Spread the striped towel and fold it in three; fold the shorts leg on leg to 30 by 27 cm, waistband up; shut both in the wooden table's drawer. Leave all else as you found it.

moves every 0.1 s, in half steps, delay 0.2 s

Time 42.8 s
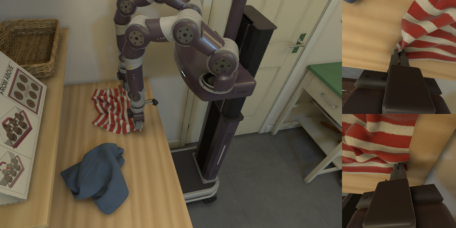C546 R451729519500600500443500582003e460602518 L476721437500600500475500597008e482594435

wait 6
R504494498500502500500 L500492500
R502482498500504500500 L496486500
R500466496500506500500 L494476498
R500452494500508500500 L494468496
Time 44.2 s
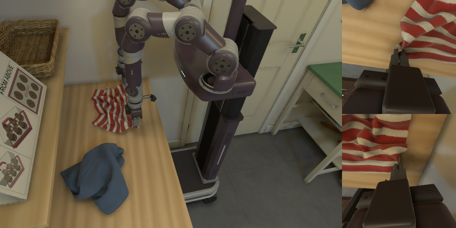C546 R450718518500600500450500587003e460593517 L473713437500600500475500597008e483588435

R488438494496512506500 L480448494498500506500
R486438494496510508500 L480446492498500508500
R484436494494508510500 L478446490496500510500
R480436492494508510500 L476444490496500512500
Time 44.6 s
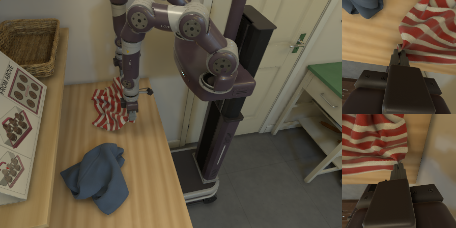C546 R447705517496600500458499591002e459580517 L468702436497600500475500597008e485578433

R478438490494510510500 L474442490496500512500
R476440490494510510500 L474442490496500510500
R476438490494510510500 L472442490496500510500
R474438492496510510500e518472498 L472442490498500510500e512456496
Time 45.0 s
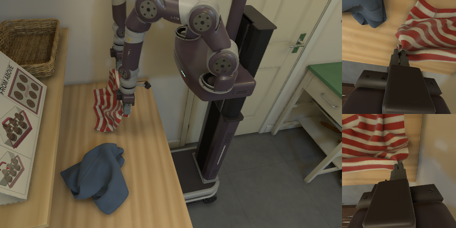C546 R442692515489599497464499593003e461567517 L463690434488599497475500597008e492569431

R472438492496508510500e530458496 L472440490498500512500e512456494
R470440490496508510500 L470440490496500512500
R474442490496510510500 L470442488496500510500
R472438490494508510500 L470442488496500510500
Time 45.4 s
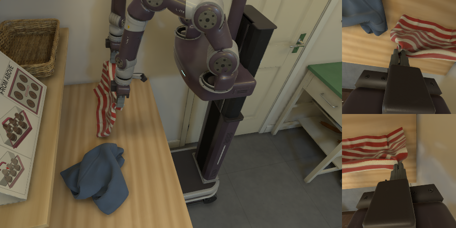C546 R435679514480598495470499595003e467556516 L456678432480598496475499597008e496560430

R470440490494506512500e528468498 L470442488496500514500
R466440490494502514500e536474498 L466442488496500516500
R470444490496500516500 L468444488496500516500
R466438490496500516500 L464440488494500518500
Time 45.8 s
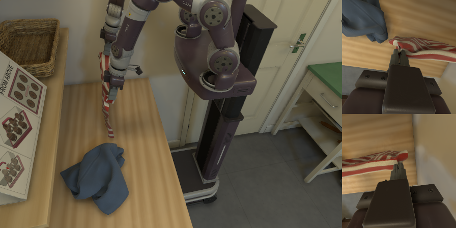C546 R428666512471596493475500597003e473548515 L449666430472596493475500597008e501552429

R464442488496500516500 L464442488494500518500
R462442488496500516500 L464444488496500516500
R466448490496500516500 L466448488496500514500
R470454490496500514500 L470456490496500514500
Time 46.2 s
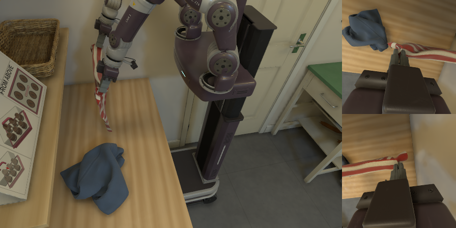C546 R420654510461591490475500597003e480543515 L441654428460591490475500597008e508548428

R478464492496500510500 L478466492496500510500
R484474496498500508500 L488474494498500508500
R492484498 L494484496
R500494498
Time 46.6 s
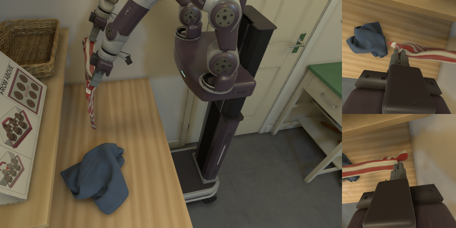C546 R414646508453587488475500597003e484540514 L435645426453587488475500597008e511546427

hold
hold
hold
hold
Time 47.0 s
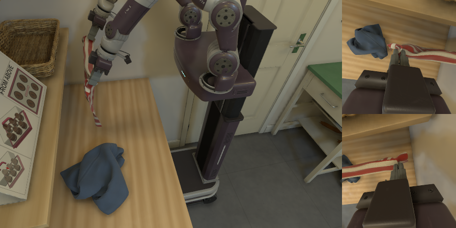C546 R413645508452587488475500597003e485540514 L434644426451587488475500597008e512546427

hold
hold
hold
hold
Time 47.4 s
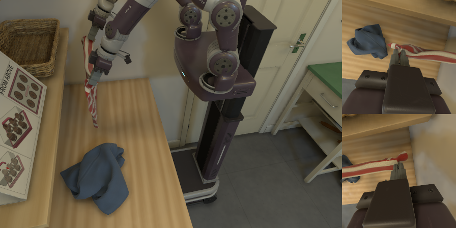C546 R413645508452587488475500597003e485540514 L434644426451587488475500597008e512546427

hold
hold
hold
hold
